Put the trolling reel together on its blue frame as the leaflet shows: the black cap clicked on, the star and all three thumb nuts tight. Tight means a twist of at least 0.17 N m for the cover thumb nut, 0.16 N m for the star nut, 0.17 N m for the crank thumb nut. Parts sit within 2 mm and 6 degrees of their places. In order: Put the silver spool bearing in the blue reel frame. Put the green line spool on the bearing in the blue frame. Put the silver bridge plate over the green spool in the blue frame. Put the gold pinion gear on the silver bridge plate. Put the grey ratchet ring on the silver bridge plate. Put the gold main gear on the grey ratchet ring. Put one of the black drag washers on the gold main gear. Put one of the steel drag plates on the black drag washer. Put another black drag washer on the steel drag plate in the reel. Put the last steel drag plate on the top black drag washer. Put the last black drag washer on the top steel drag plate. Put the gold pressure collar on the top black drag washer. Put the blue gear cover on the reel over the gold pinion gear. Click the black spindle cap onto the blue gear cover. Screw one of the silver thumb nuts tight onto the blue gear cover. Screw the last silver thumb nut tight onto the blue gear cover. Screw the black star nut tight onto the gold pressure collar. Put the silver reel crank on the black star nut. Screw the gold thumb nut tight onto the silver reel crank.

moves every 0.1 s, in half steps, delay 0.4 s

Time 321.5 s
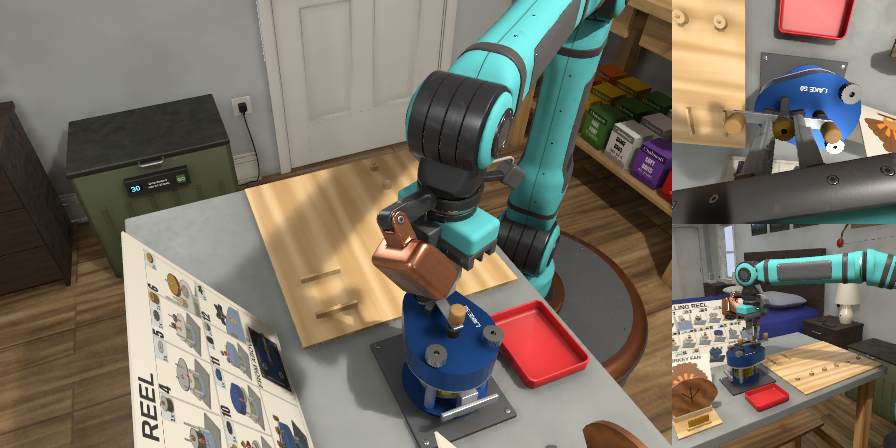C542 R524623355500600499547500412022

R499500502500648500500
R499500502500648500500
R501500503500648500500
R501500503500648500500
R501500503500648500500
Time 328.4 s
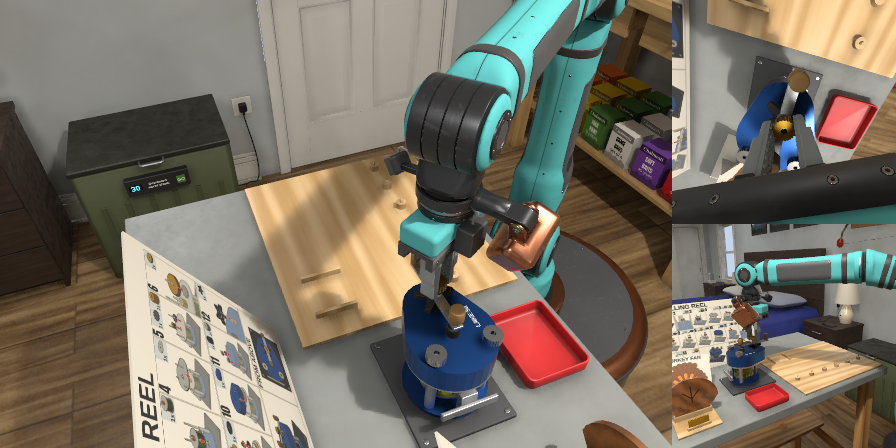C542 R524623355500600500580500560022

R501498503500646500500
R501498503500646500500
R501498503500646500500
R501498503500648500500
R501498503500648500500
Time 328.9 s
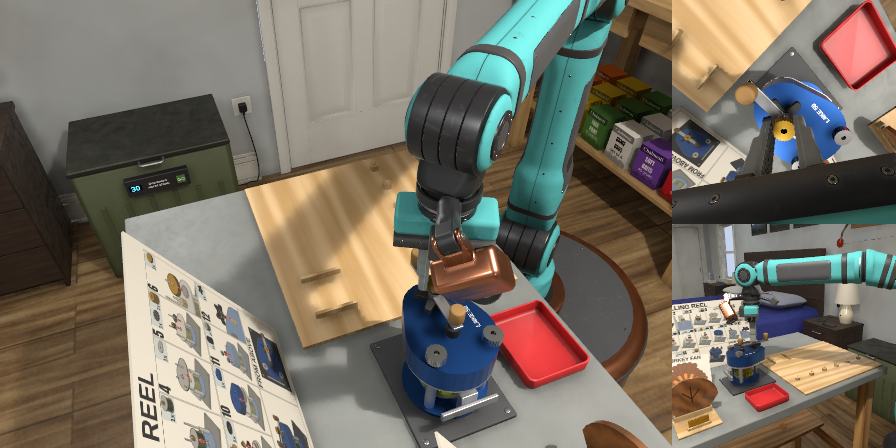C542 R524623355500600500594500465022

R501498503500648500500
R501498503500648500500
R501498503500648500500
R501498503500646500500
R501498503500646500500
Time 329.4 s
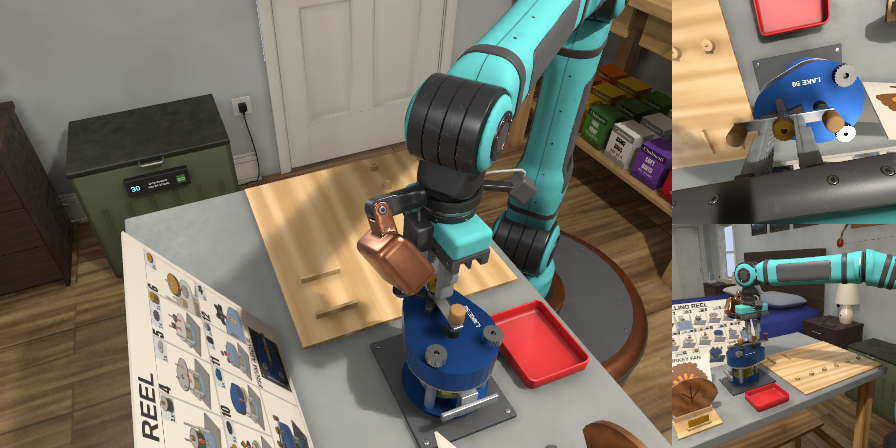C542 R524623355500600500520500402022

R501498503500646500500
R501498503500648500500
R501498503500648500500
R501498503500648500500
R501498503500628500500
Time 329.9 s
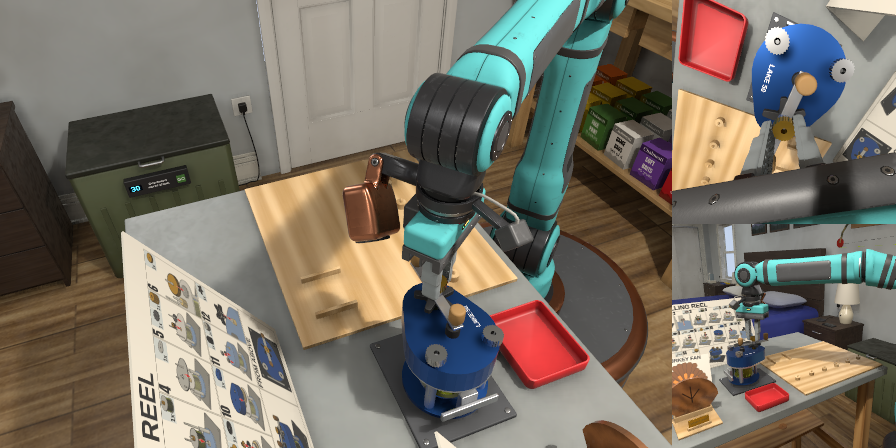C542 R524623355500600500428500430022

R501498503500584500500
R501496503500544500500
hold
hold
hold
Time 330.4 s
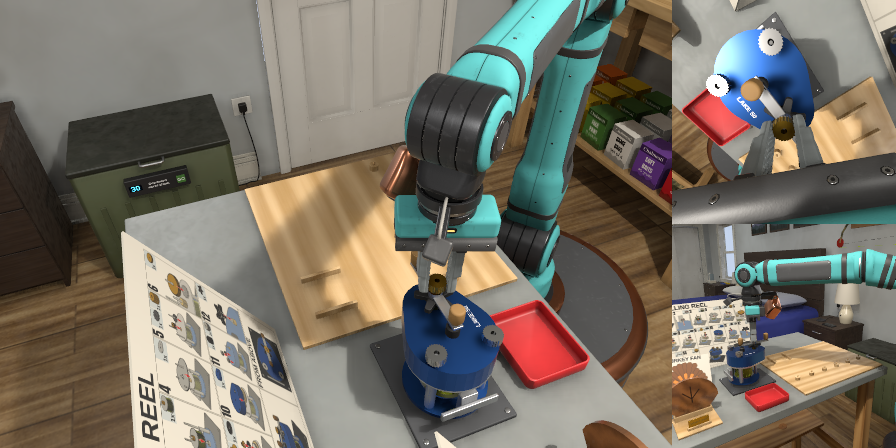C542 R524624355500600500402500519022

hold
R501496503500500500514
R501496503500500500509
hold
hold
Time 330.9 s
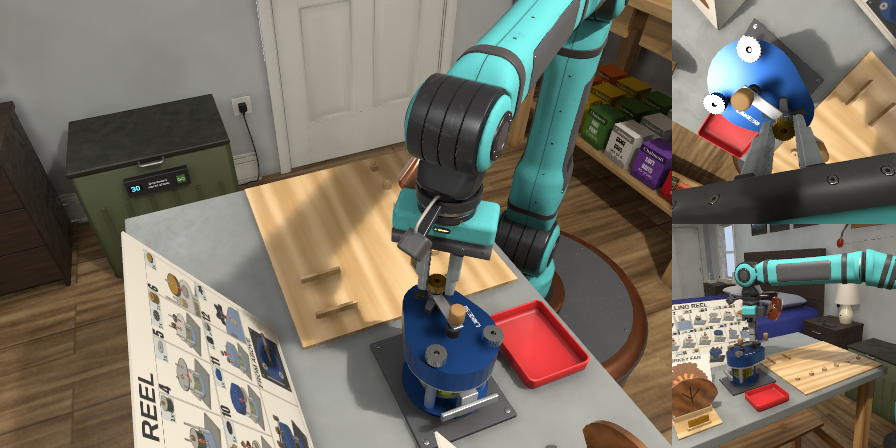C542 R524624355500600500405500531022

R501498503500480500500
R501498503500438500500
R501498503500396500500
R501498503500368500500
R502498501500358500500
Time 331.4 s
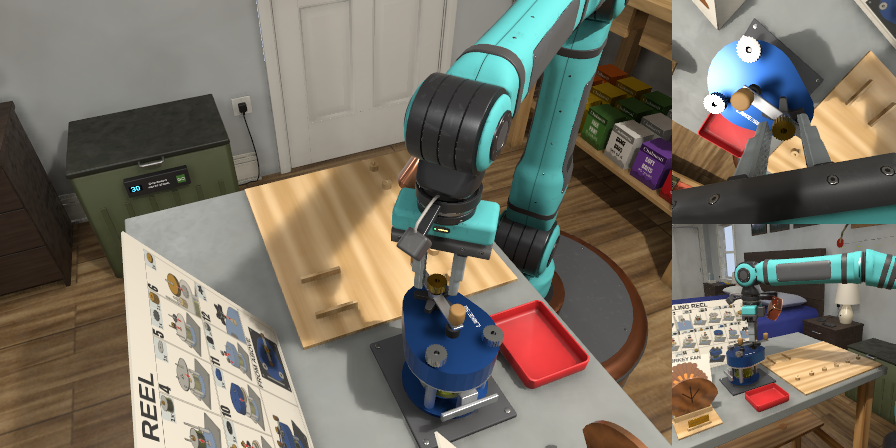C542 R524623355500600500404500529031

R504498502499354502500
R503498504499354502500
R503496504499352502500
R501496503500352500500
R501498503500352500500
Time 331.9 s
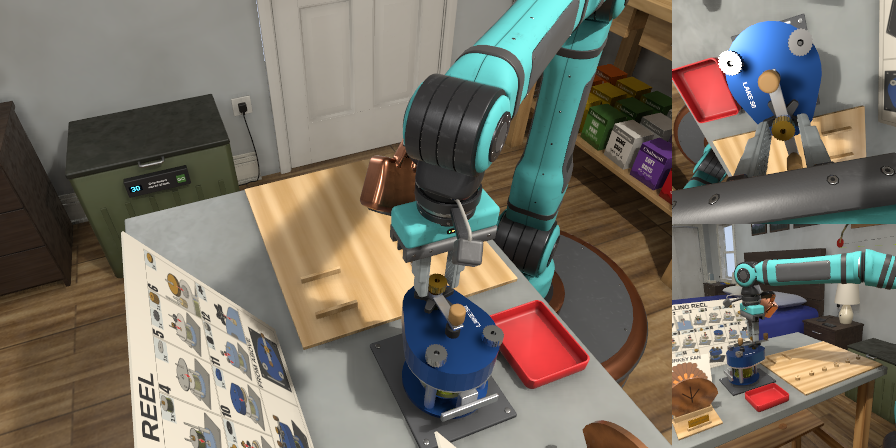C542 R524624355500600500413501450031

R501498503500354500500
R501498503498354499500
R501496503498354499500
R501498503498352499500
R501498503500352500500
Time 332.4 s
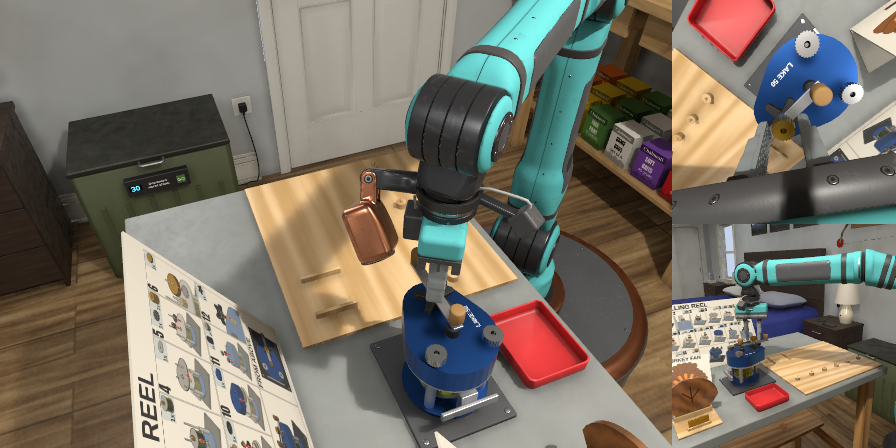C542 R524624355500600501496501400031

R501498503500352500500
R501496503500352500500
R501496503498354499500
R501496503498354499500
R501498503500354500500
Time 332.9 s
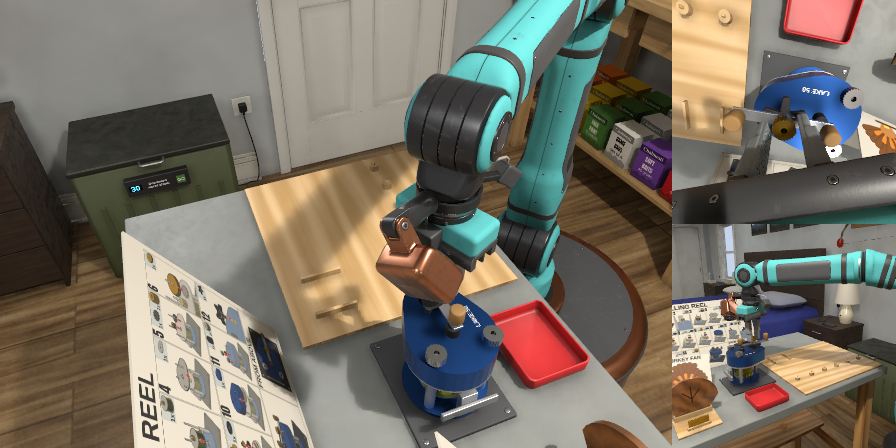C542 R524624355500600500582500443031

R501498503500352500500
R502498501500352500500
R504498502500352500500
R503498504500354500500
R503498504500354500500
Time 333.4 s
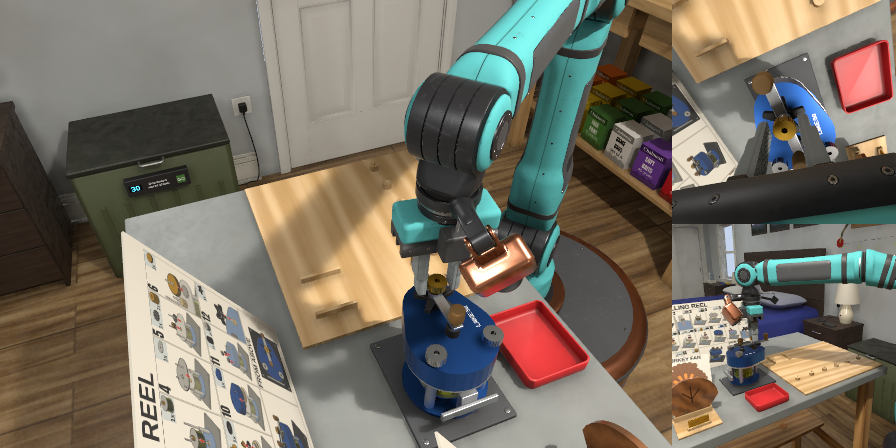C542 R524623355500600500592500539031

R501496503500354500500
R501496503500352500500
R501496503500352500500
R501498503502356501500
R501498503502390501500
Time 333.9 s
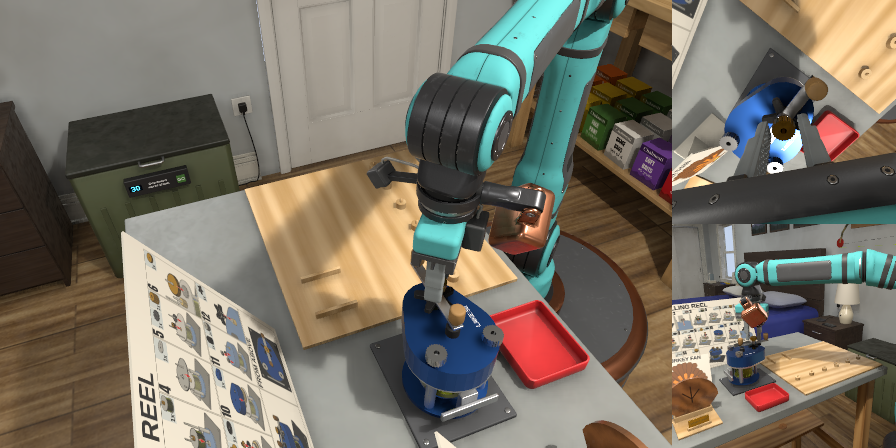C542 R524624355500600500516500599031

R502498501502432501483
R501498503500470500500
hold
hold
hold
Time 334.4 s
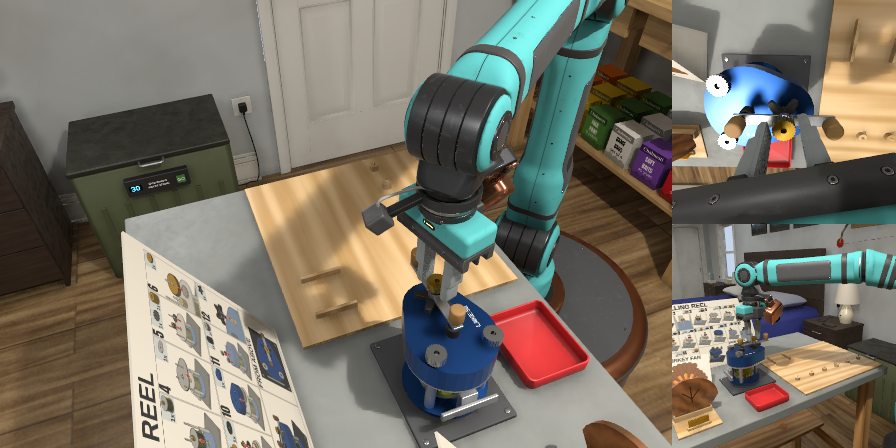C542 R524623355500600500436500577024

hold
R501498503500544500500
R501498503500590500500
R501498503500626500500
R501498503500640500500
R501498503500644500500
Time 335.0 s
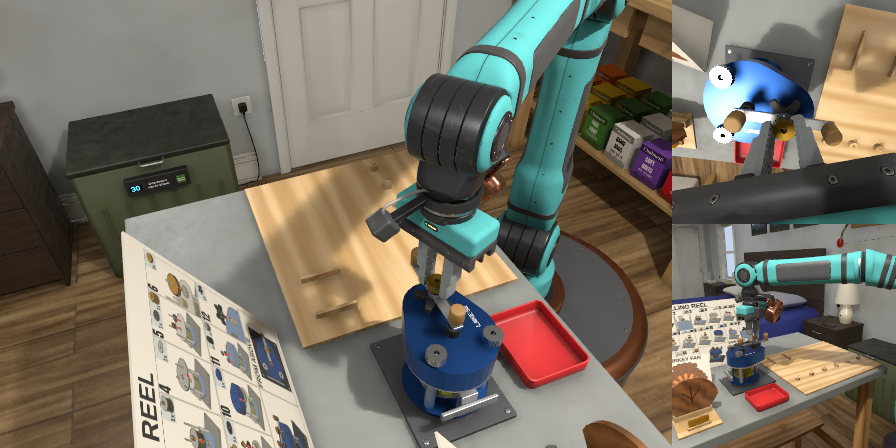C542 R524623355500600500436500577023

R501498503500646500500
R501498503500648500500
R501498503500648500500
R501498503500648500500
R501498503500646500500
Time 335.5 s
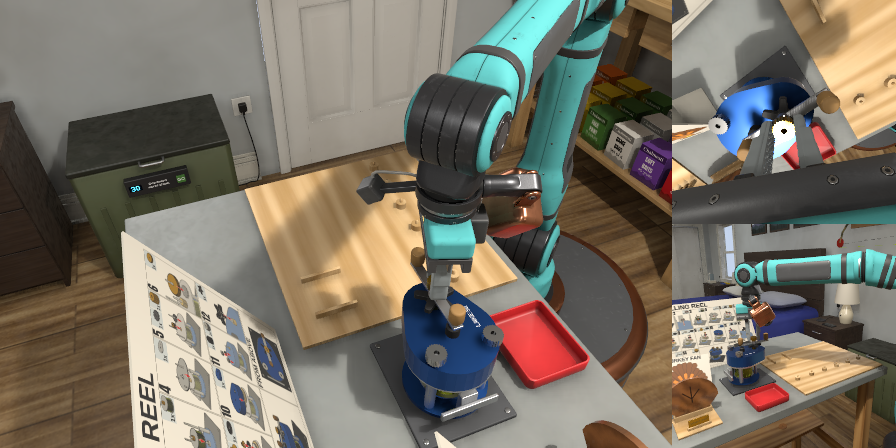C542 R524624355500600500521500598023

R501498503500646500500
R501498503500648500500
R501498503500648500500
R501498503500648500500
R501498503500648500500
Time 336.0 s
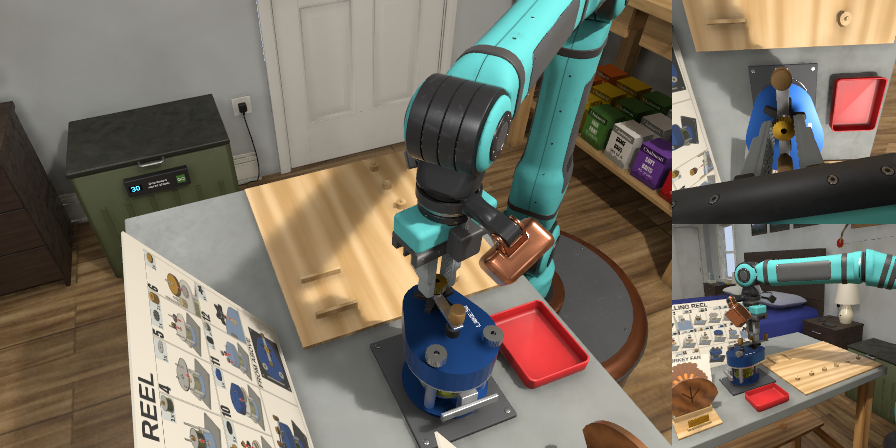C542 R524624355500600500594500534023

R501498503500648500500
R501498503500646500500
R501498503500646500500
R501498503500646500500
R501498503500648500500
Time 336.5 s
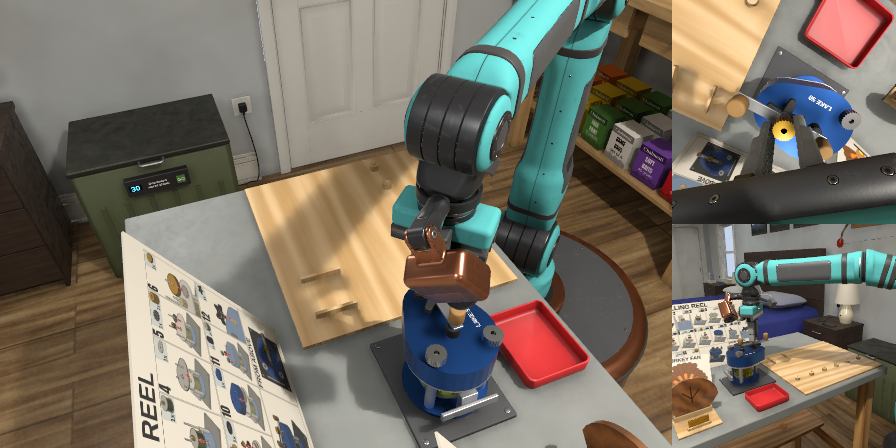C542 R524624355500600500579500438023

R501498503500648500500
R501498503500648500500
R501498503500646500500
R501498503500646500500
R501498503500648500500
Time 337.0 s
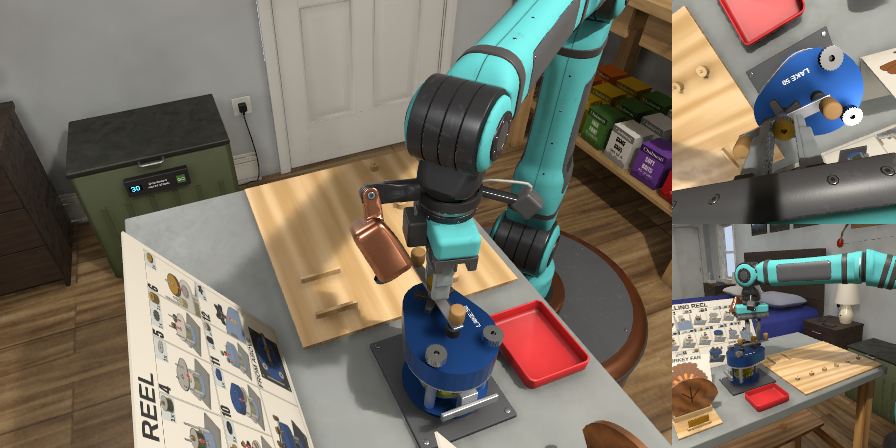C542 R524624355500600500490500400023

R501498503500648500500
R501498503500648500500
R501498503500648500500
R501498503500626500500
R501498503500584500500
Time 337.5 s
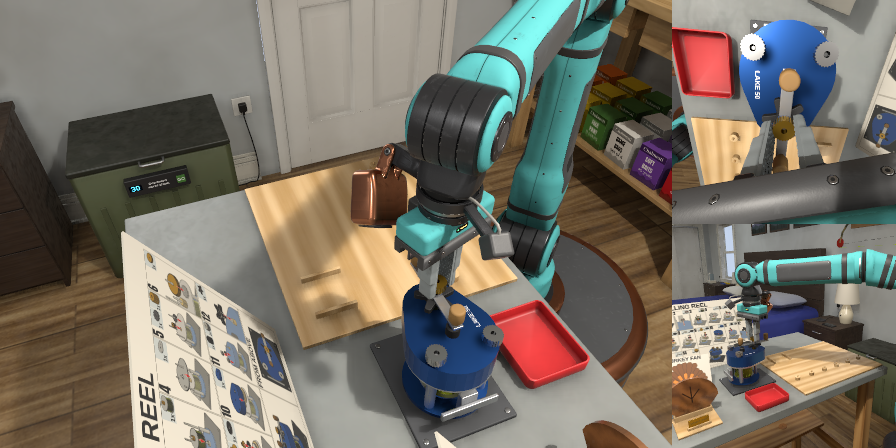C542 R524624355500600500411500455023

hold
hold
R501498503500506500500
hold
hold
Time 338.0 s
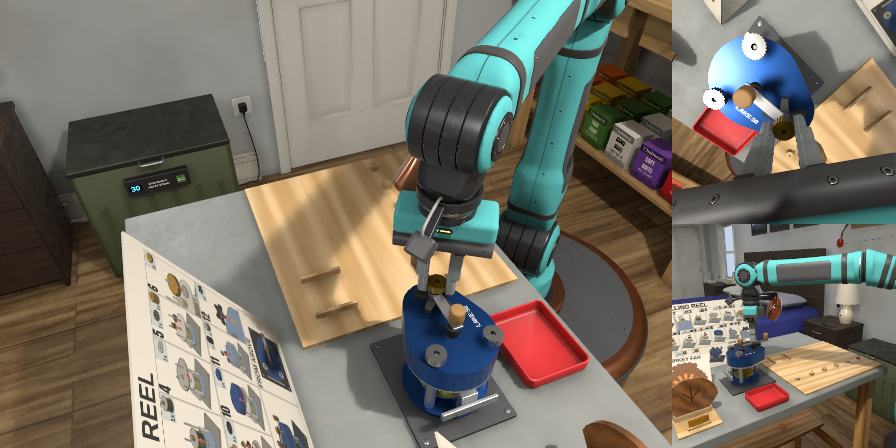C542 R524624355500600500404500528023

hold
R501498503500500500514
R501498503500500500509
hold
hold
R501496503500480500500
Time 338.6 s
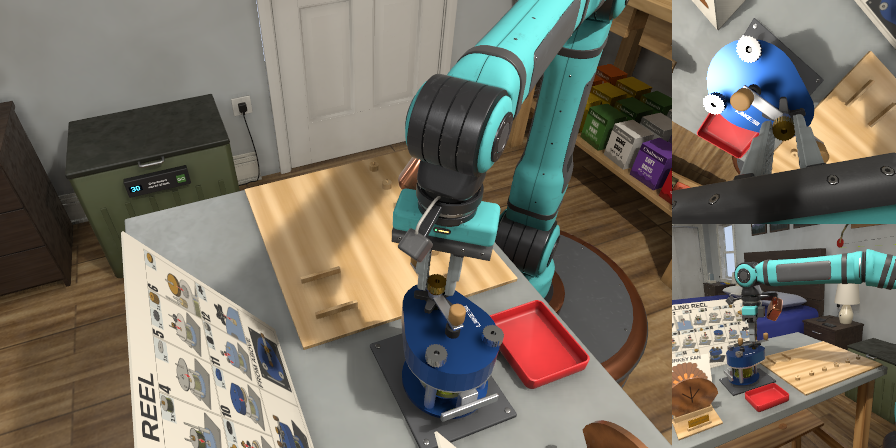C542 R524624355500600500405500531025

R501496503500438500500
R501496503500396500500
R502498501500370500500
R504498502500358500500
R504498502500354500500
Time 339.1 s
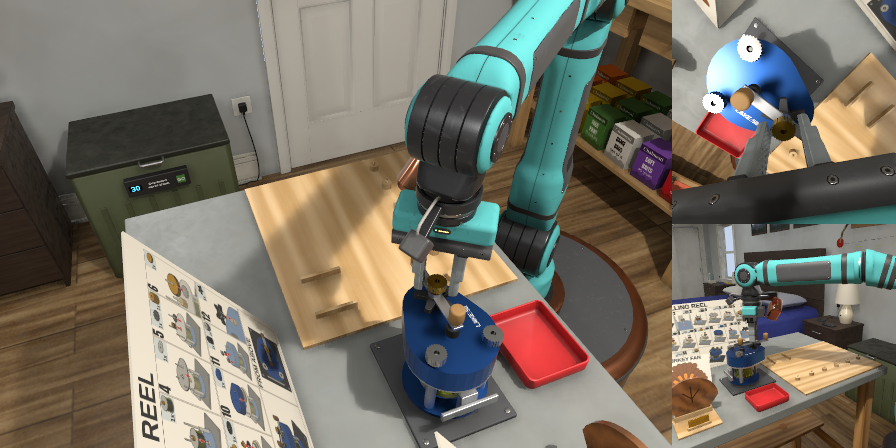C542 R524624355500600500402500521032

R503496504500352500500
R501496503500352500500
R501496503500354500500
R501498503498354499500
R501498503498354499500
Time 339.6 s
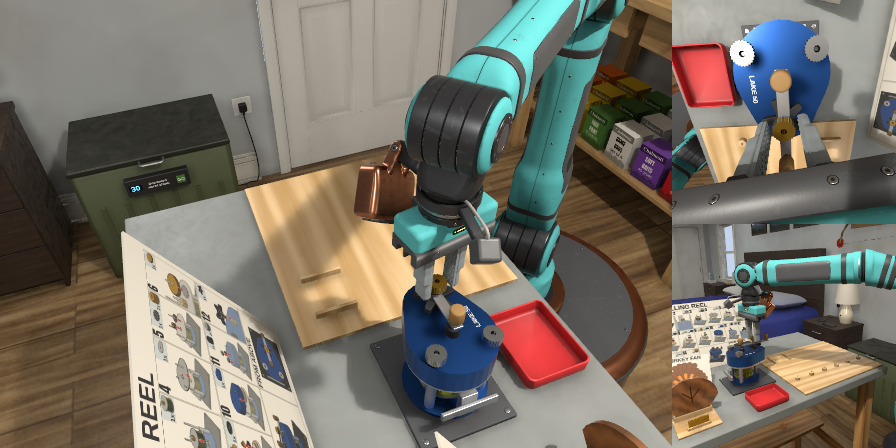C542 R524624355500600501425500434032

R501498503498352499500
R501498503497352501500
R501498503497352501500
R501496503500354500500
R501496503500354500500
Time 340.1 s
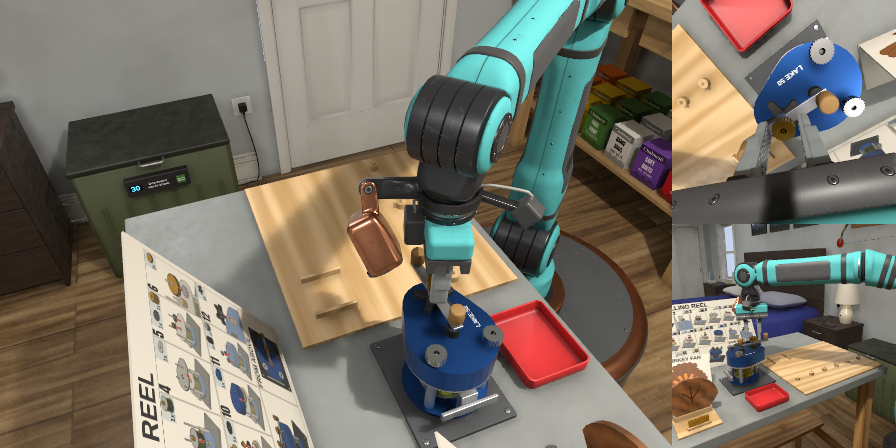C542 R524624355500600500516500401032

R501498503500352500500
R501498503500352500500
R503498504500352500500
R501496503500354500500
R501496503500354500500
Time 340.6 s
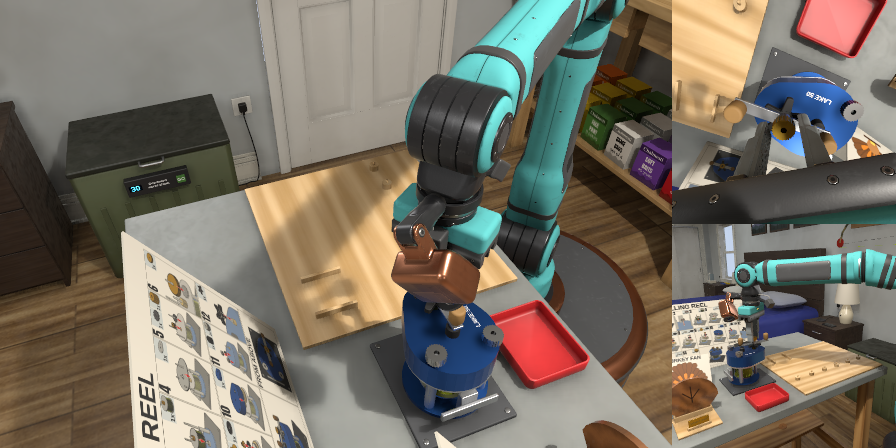C542 R524624355500600500592500461032

R501496503501354498500
R501498503501352498500
R501498503501352498500
R501498503500352500500
R501498503500354500500
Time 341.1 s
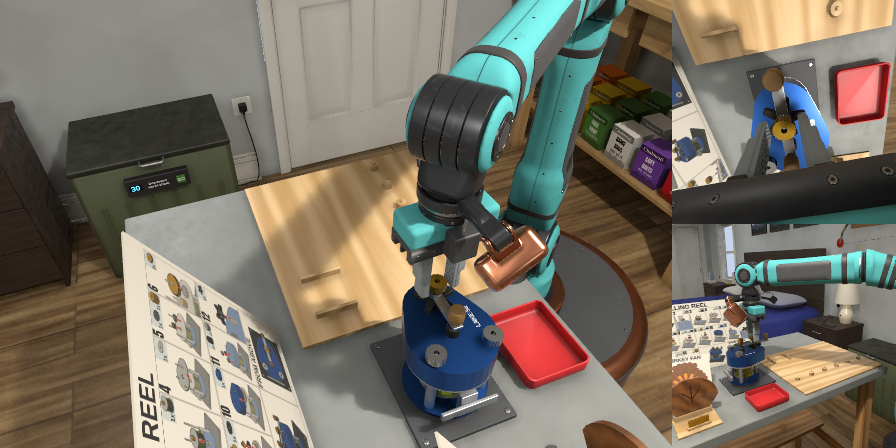C542 R524624355500600500582500557032

R502498501500354500500
R502498501500354500500
R502498501500356500500
R503496504500388500500
R503496504500432500483
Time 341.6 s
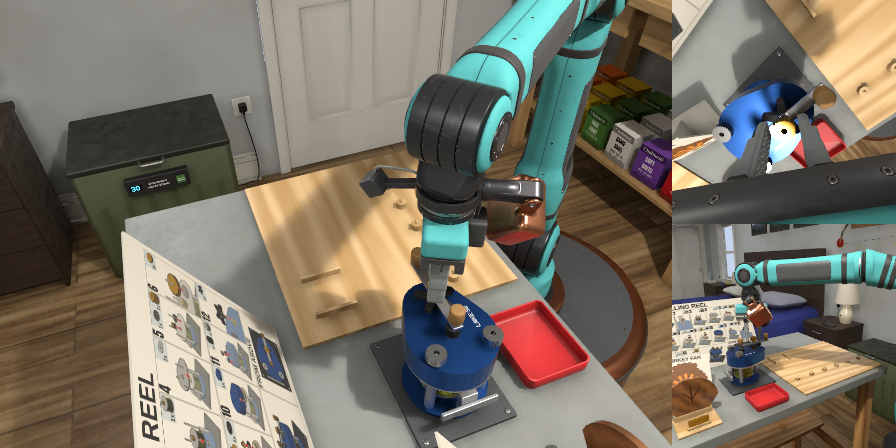C542 R524624355500600500496500600032

hold
hold
hold
hold
R501498503500500500490
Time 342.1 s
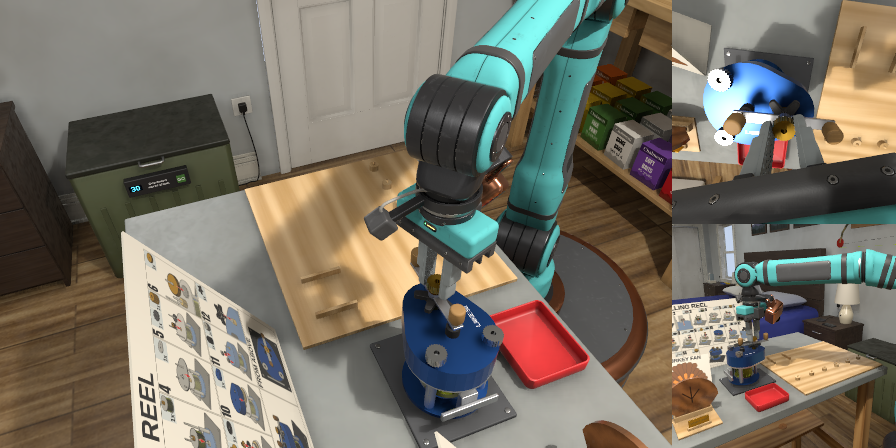C542 R524624355500600500434500575023

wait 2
R501498503500544500500
R501498503500590500500
R501498503500626500500
R501498503500640500500
R501498503500644500500
R501498503500646500500
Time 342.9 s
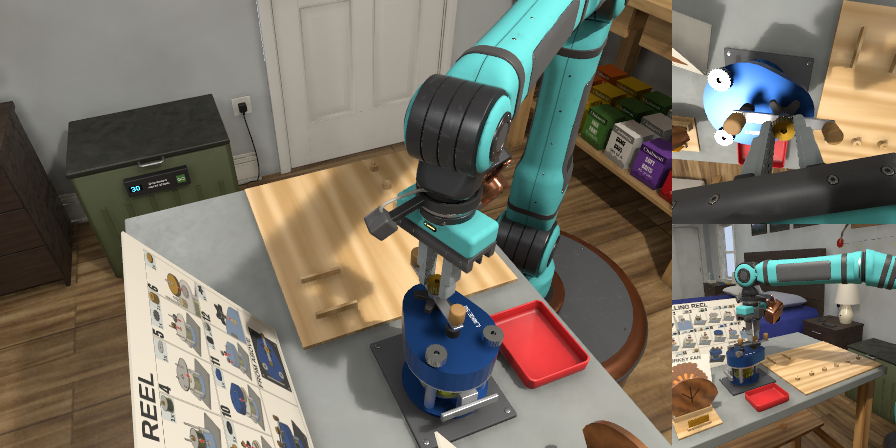C542 R524624355500600500447500585023

R501498503500648500500
R501498503500648500500
R501498503500648500500
R501498503500646500500
R501498503500646500500
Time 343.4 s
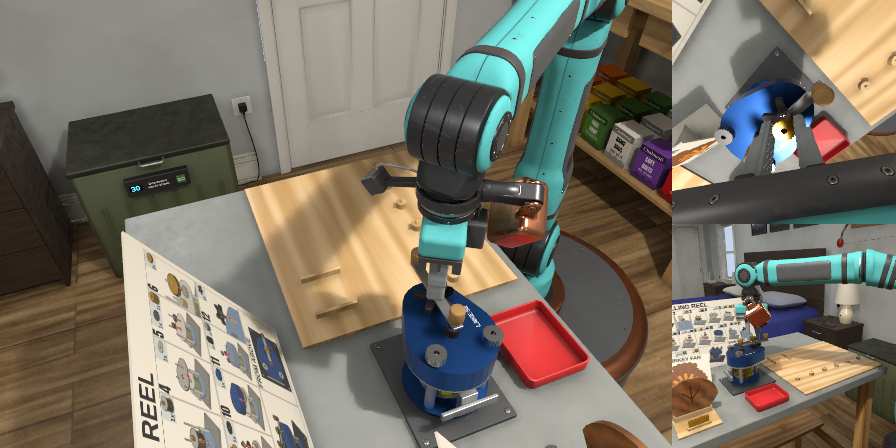C542 R524624355500600500541500591023

R501498503500646500500
R501498503500648500500
R501498503500648500500
R501498503500648500500
R501498503500648500500
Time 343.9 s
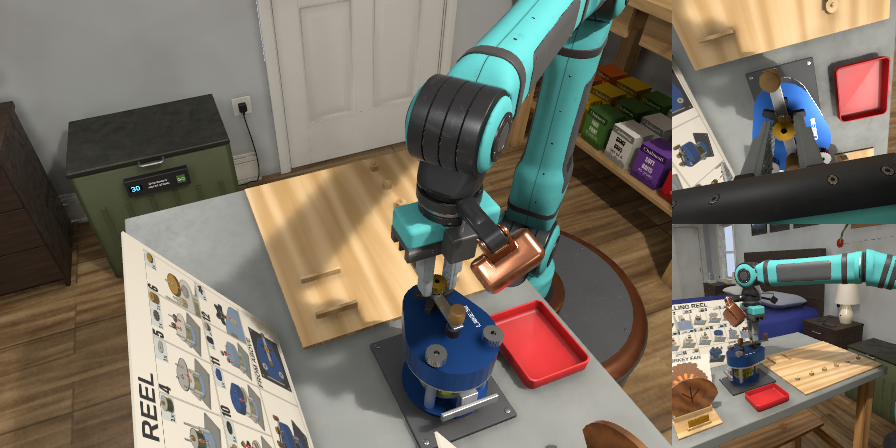C542 R524624355500600500599500515023

R501498503500648500500
R501498503500648500500
R501498503500646500500
R501498503500646500500
R501498503500646500500
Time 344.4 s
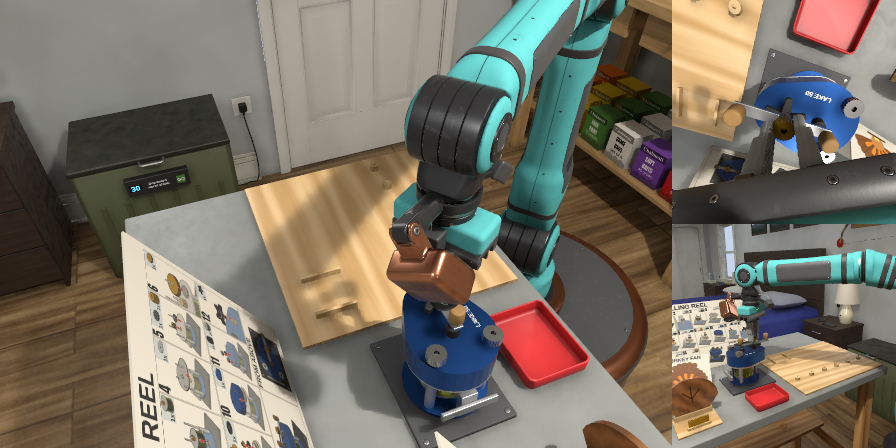C542 R524624355500600500565500424023

R501498503500648500500
R501498503500648500500
R501498503502648501500
R501498503502646501500
R501498503502646501500
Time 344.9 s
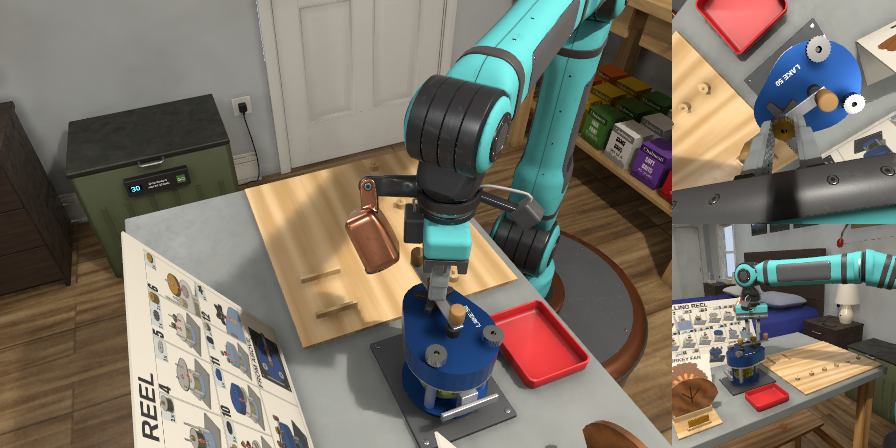C542 R524624355500600500471500404023

R501498503502648501500
R501498503500648500500
R501498503500628500500
R501498503500584500500
R501498503500544500500
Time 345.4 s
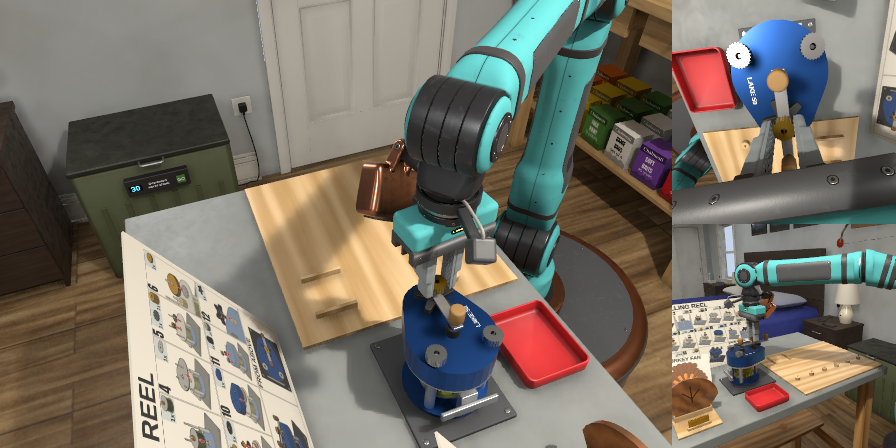C542 R524624355500600500404500474023

hold
hold
hold
hold
R501498503500500500515
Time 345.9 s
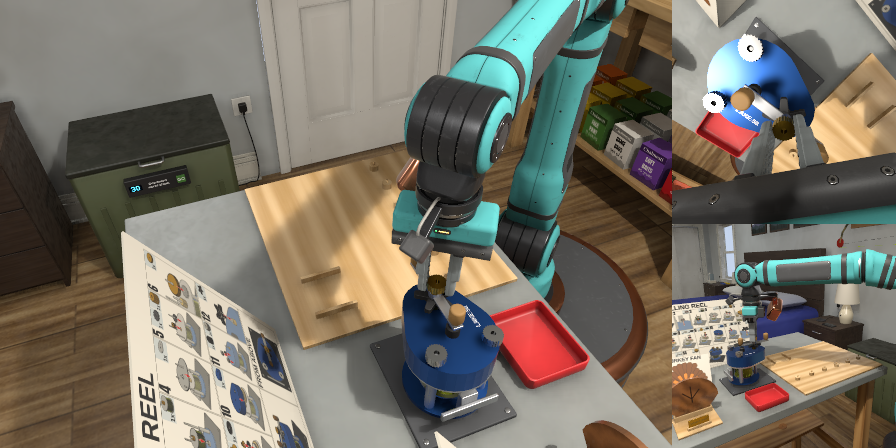C542 R524624355500600500405500530023

R501498503500500500509
hold
hold
R501496503500478500500
R501496503500436500500
R501496503500394500500
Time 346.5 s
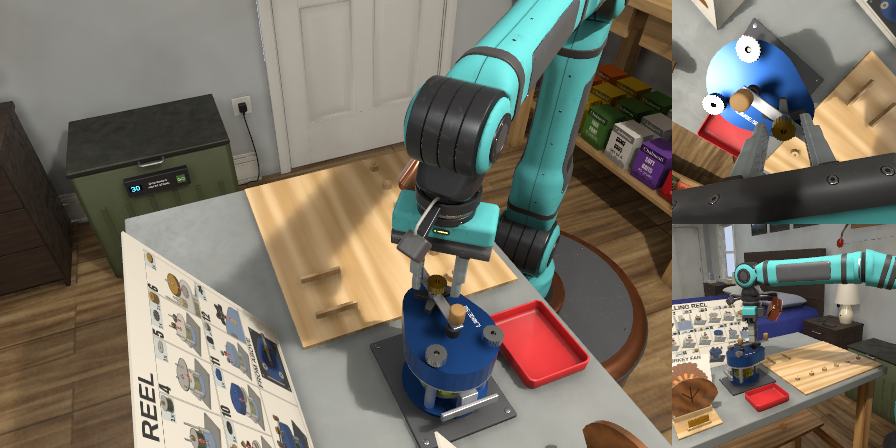C542 R524624355500600500405500531032

R501498503500368500500
R502498501500356500500
R502498501499352502500
R504496502499352502500
R503496504497352501500
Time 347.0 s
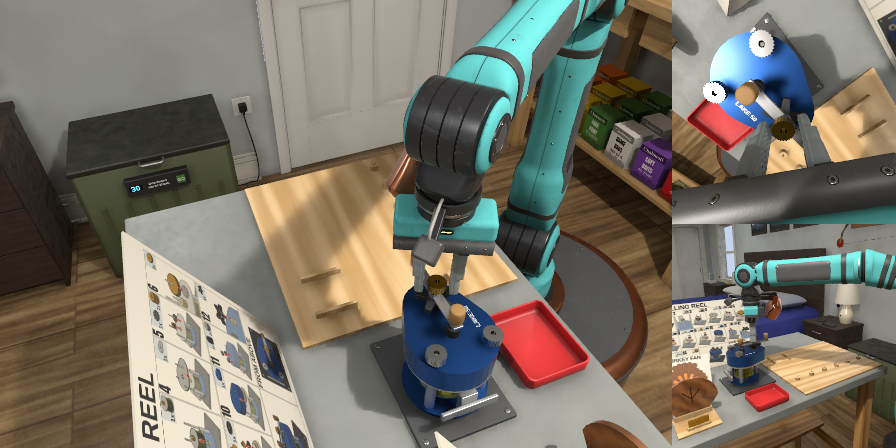C542 R524624355500600500400500496032

R503496504500352500500
R501498503500350500500
R501498503500350500500
R501498503498350499500
R501498503498350499500
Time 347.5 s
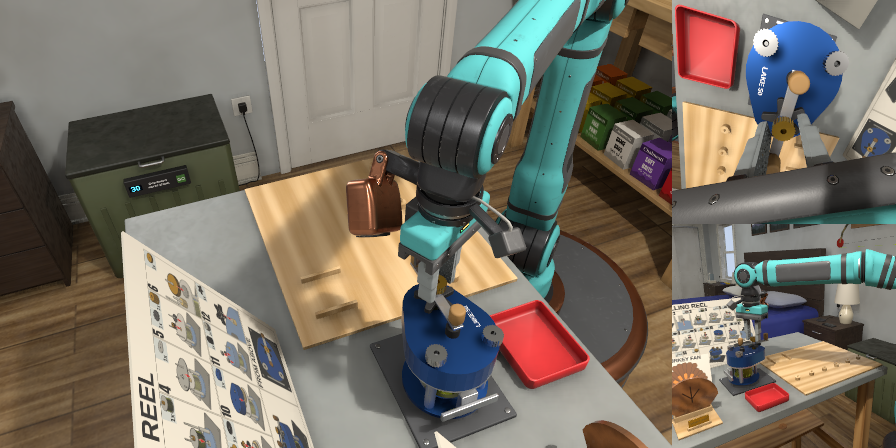C542 R524624355500600500450500414032

R501498503498352499500
R501498503500352500500
R501496503500352500500
R501496503500350500500
R501496503500350500500
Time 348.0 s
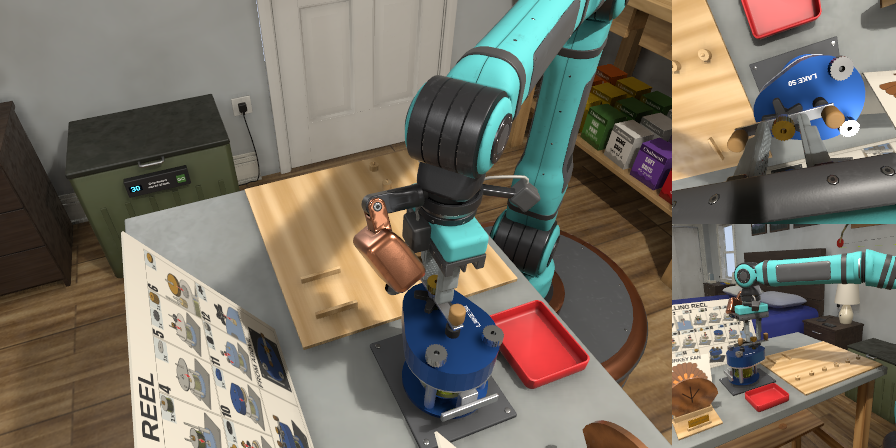C542 R524624355500600500548500412032

R501498503498350499500
R501498503498352499500
R501498503500352500500
R501498503500352500500
R503498504500350500500
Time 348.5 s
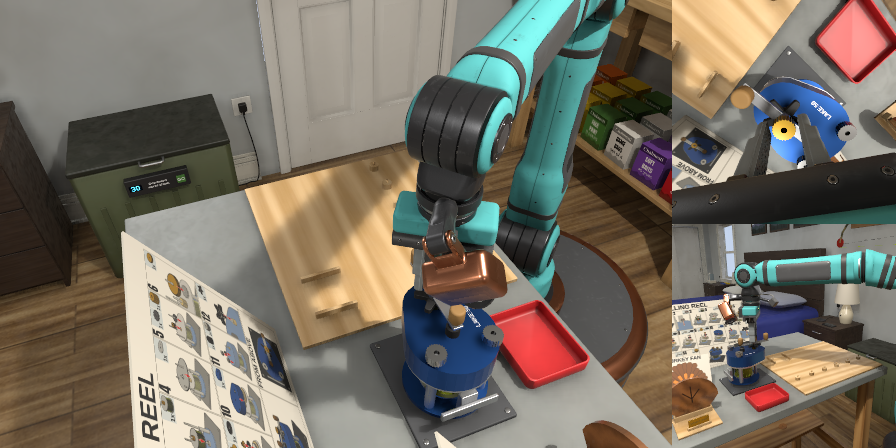C542 R524624355500600500600500495032

R503498504500366500500
R501496503500408500500
R502496501500452500483
hold
hold
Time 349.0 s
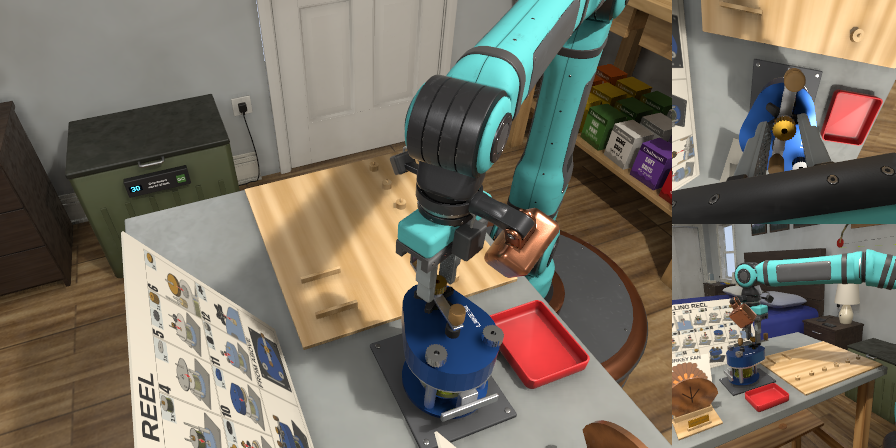C542 R524624355500600500557500582032

R501498503
hold
hold
R501498503500546500500
R501498503500592500500
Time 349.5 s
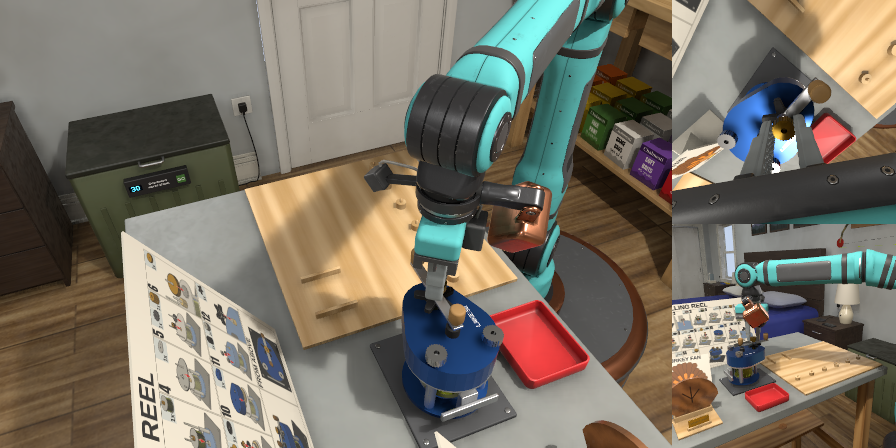C542 R524624355500600500530500595023

R501498503500630500500
R502498501500644500500
R502498501500650500500
R502498501500652500500
R502498501500652500500
R501498503500652500500
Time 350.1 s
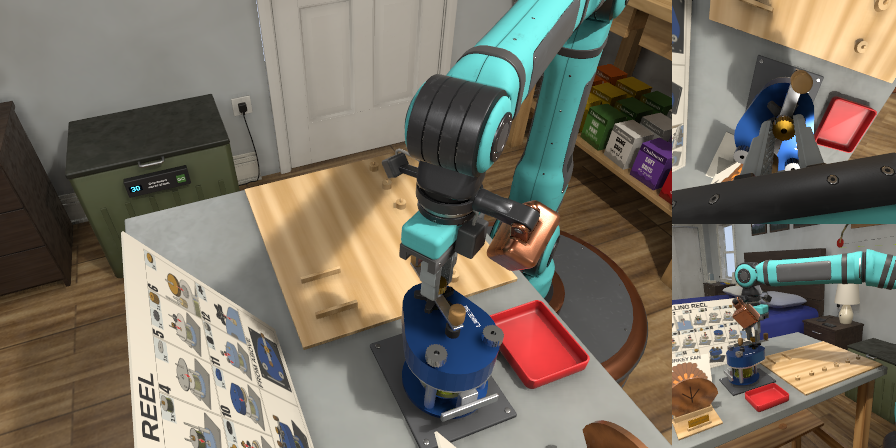C542 R524624355500600500577500564023

R501498503500652500500
R501498503499652502500
R501498503499652502500
R501498503499652502500
R501498503499652502500
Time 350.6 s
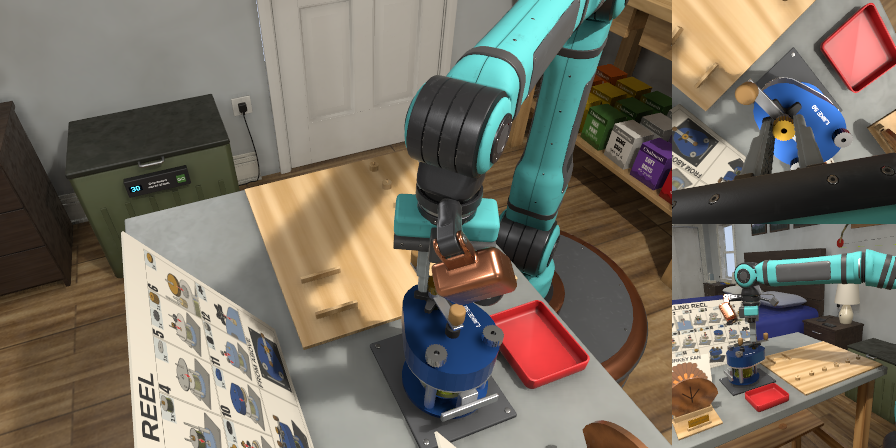C542 R524624355500600500594500466023

R501498503499652502500
R501498503500652500500
R501498503500644500500
R501498503500606500500
R501498503500562500500
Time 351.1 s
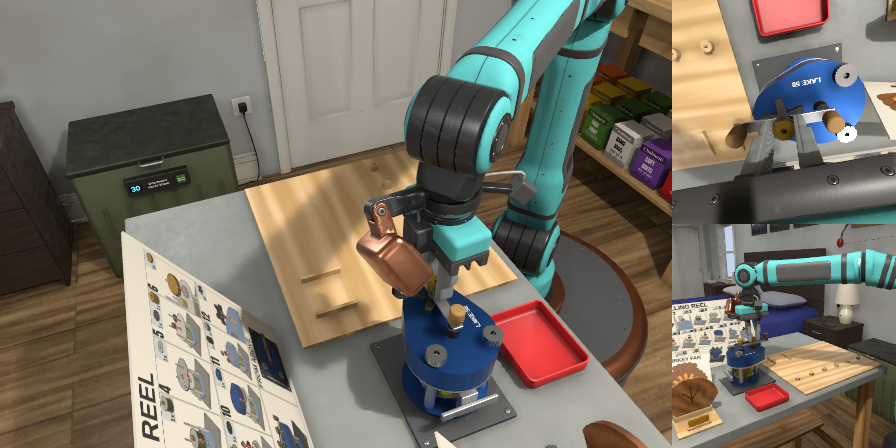C542 R524624355500600500519500402023

hold
hold
hold
hold
R501498503500538500500
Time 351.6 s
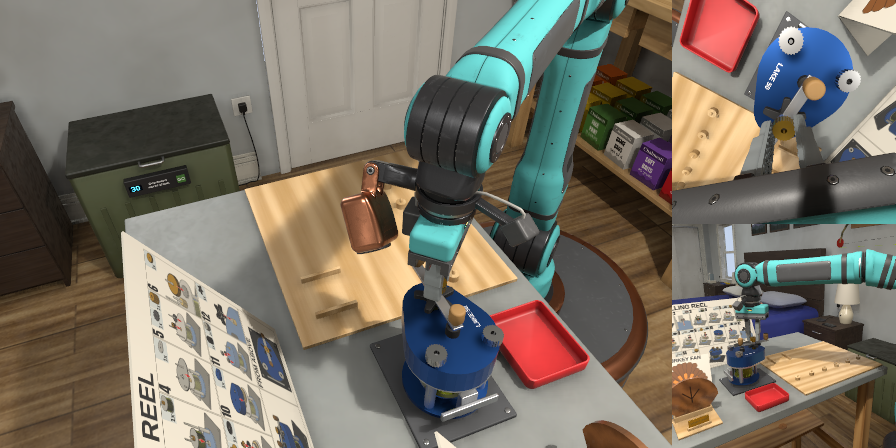C542 R524624355500600500455500411023

R501498503500574500500
R501498503500604500500
R501498503500608500500
R502498501502580501500
R502498501502548501500
